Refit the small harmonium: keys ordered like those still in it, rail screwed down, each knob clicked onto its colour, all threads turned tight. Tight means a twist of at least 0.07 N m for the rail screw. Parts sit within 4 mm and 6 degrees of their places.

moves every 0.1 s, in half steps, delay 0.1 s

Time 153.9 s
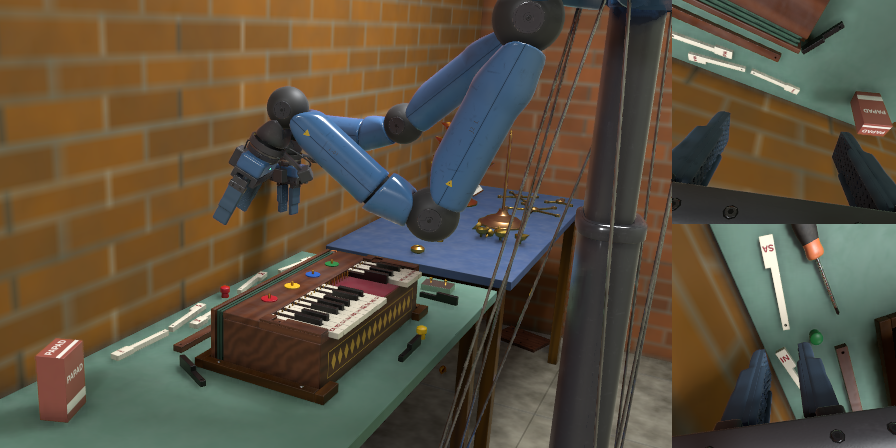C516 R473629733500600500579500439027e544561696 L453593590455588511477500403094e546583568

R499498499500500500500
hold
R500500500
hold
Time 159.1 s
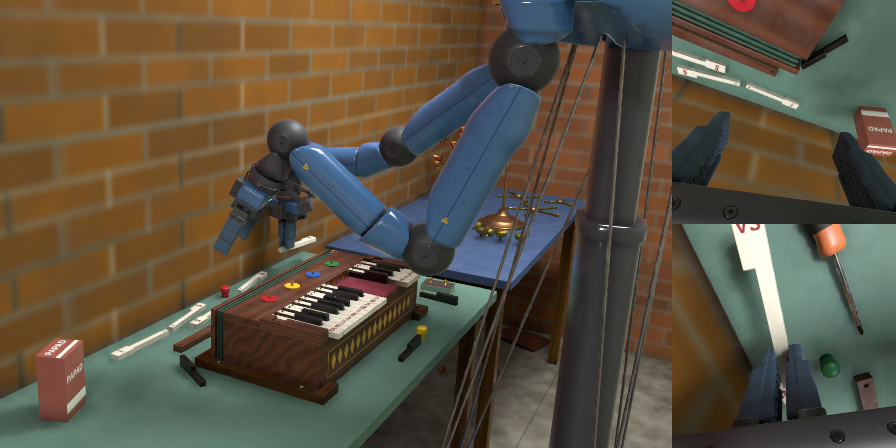C516 R473652733500600500579500439011e542575697 L454606590455588511477500403094e545599568

R500462500e500462500 L500464500e501462499
R500460500e501464499 L501460499e500462500
R500464500e501464499 L501462499e500462500
R501466499e501464499 L500464500e501462499
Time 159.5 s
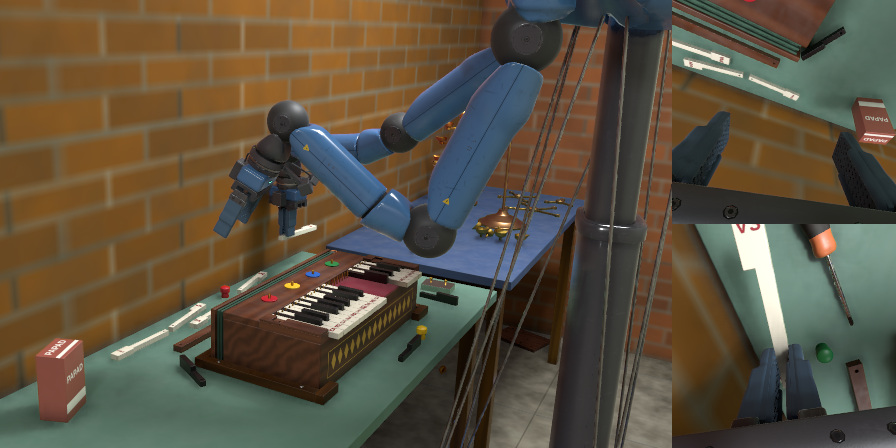C516 R473643733500600500579500439011e542566697 L454598590455588511477500403094e545591568

R500470500e499460501 L500470500e506462500
R500482500e497464503 L501484501e507472498
Re499482501
hold
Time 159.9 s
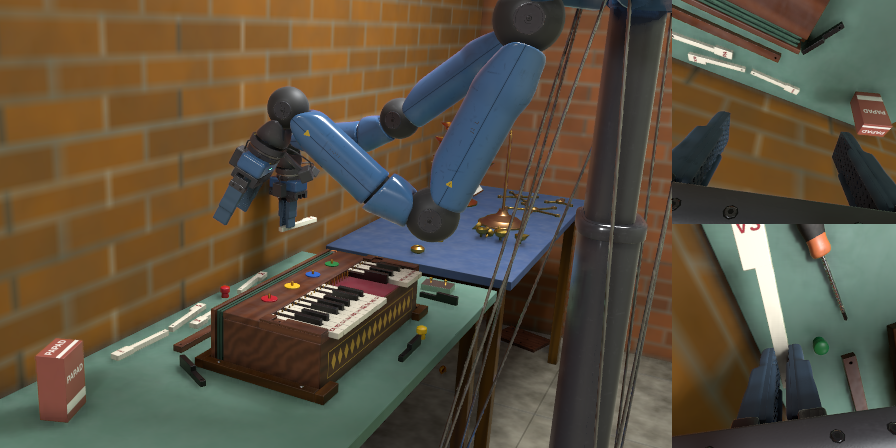C516 R473638732500600500579500439011e541558697 L454593590455588511477500403094e546584568

hold
hold
hold
R510494481500508500500
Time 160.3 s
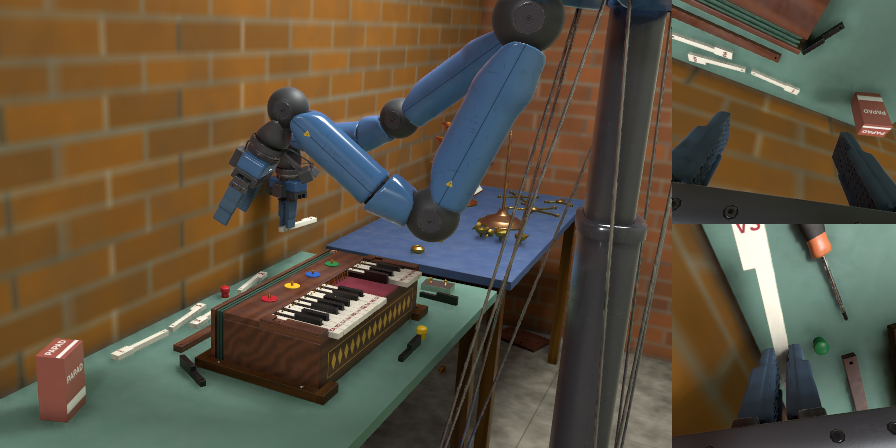C516 R473639732500600500579500439011e541558697 L454593590455588511477500403094e546583568

R521490462500518500500
R532488444500526500500 L501498499
R537484430500532500500
R541482423500536500500
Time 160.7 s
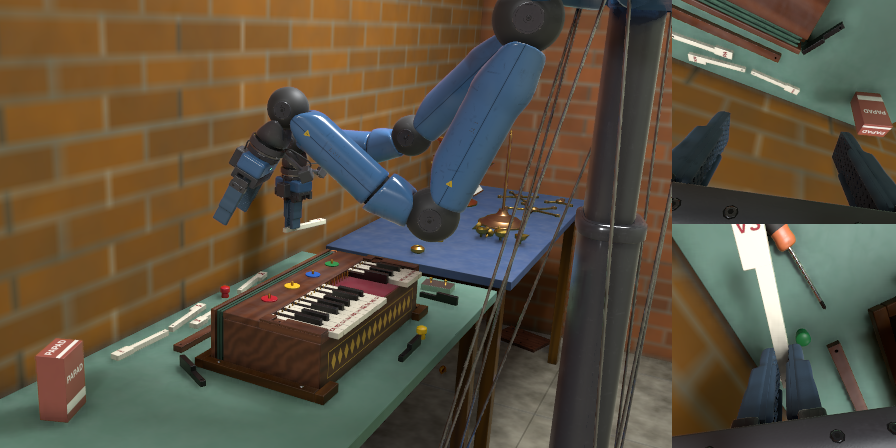C516 R478636723500600500569500428011e548567691 L454593590455588511477500403094e546583568

R540482422500536500500
R540484422497536500500
R541484423497538500500
R541486423499538499500 L500498500
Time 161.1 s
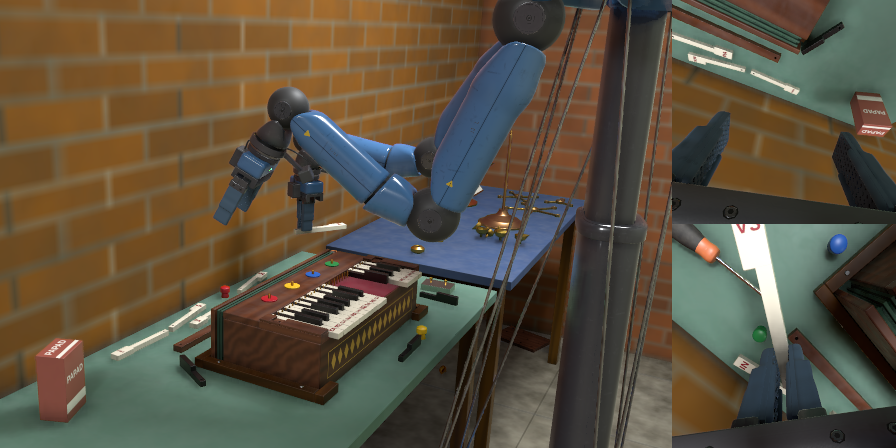C516 R487633706499600500546500411011e561578680 L454593590455588511477500403094e546583568

R540488422499536499500
R540490422499536499500
R540494422500538500500
R540496422500538500500
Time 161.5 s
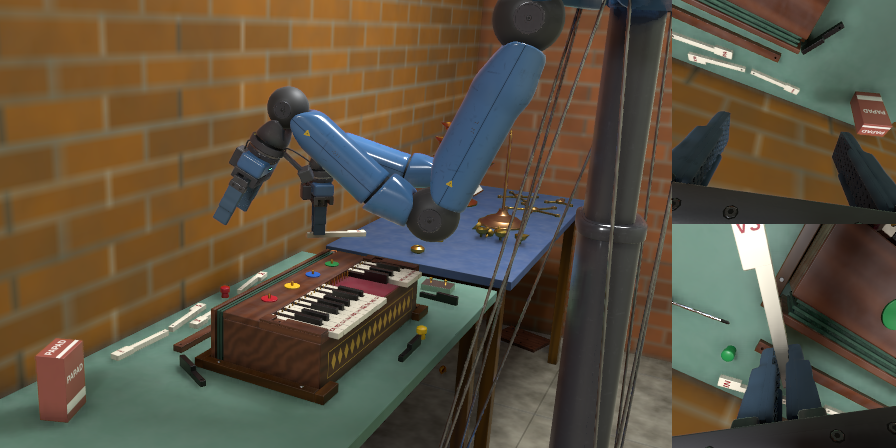C516 R495630688500600500519500402011e572584673 L454593590455588511477500403094e546583568

R541498423499536499500
R540500424497536500500
R541500423497536500500
R540500422499536499500
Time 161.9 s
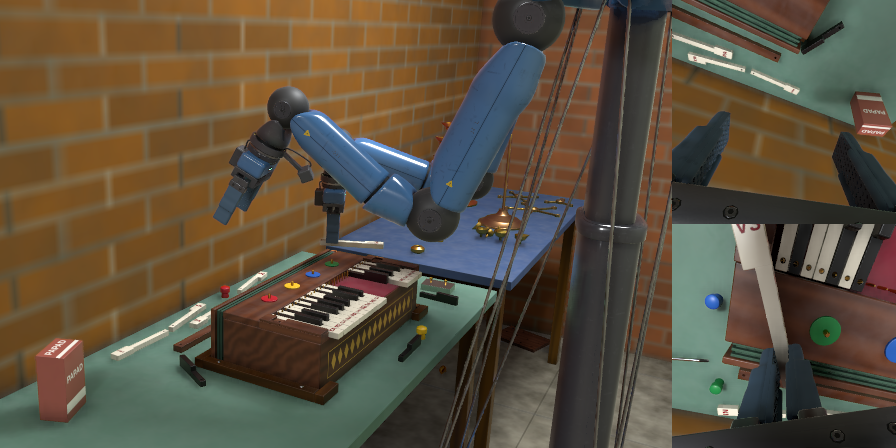C516 R504630671499600500490500400011e582587667 L454593590455588511477500403094e546583568

R538500423500538500500
R539500426500538500500
R539502429499534499500
R530506443497528500500
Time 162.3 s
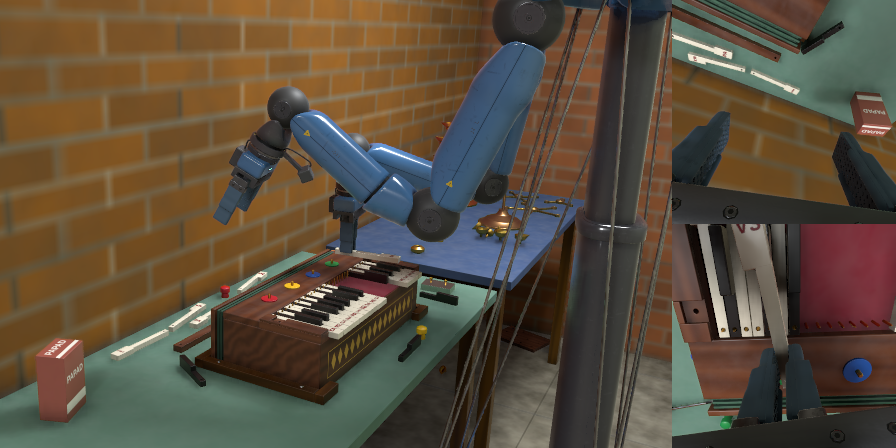C516 R513630654500600501463501407011e590588664 L454593590455588511477500403094e546583568

R522512460497520500500
R510514479
R503514491500504500500
R501508499500502500500
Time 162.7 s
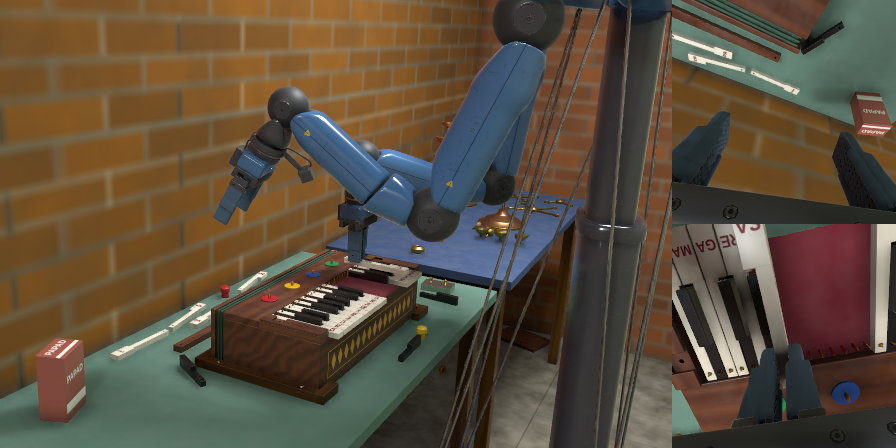C516 R517633646500600500452500412011e594589663 L454593590455588511477500403094e546583568

hold
hold
hold
R497506500
R496512501
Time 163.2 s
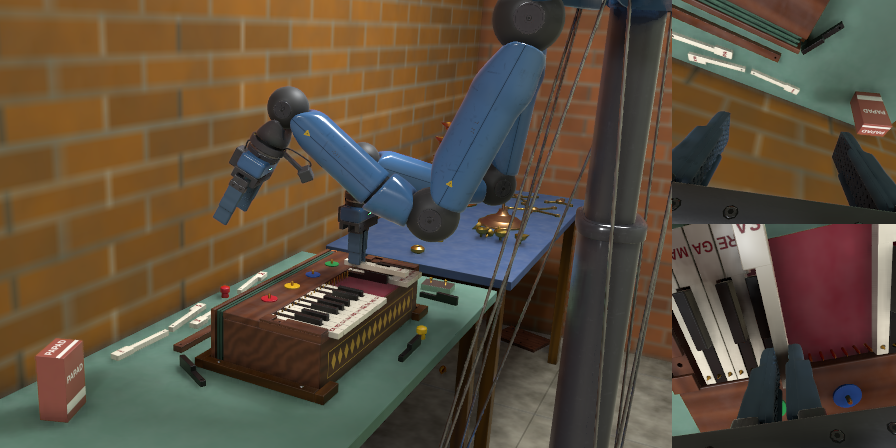C516 R517633646500600500451500413011e594589664 L454593590455588511477500403094e546583568

R497516500
R500520500
R501518501
R501514501
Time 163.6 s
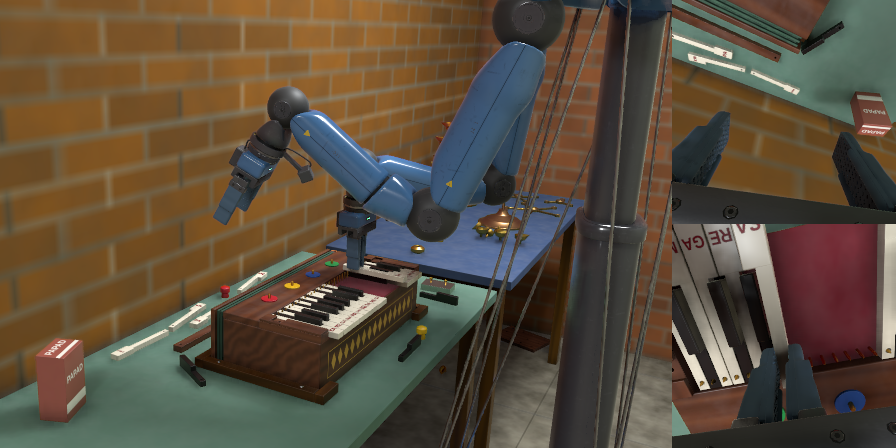C516 R516637646500600500451500413011e594589664 L454593590455588511477500403094e546583568

R500510500503498503500
R500506500503496506500
R501502501
R501502501501500501500
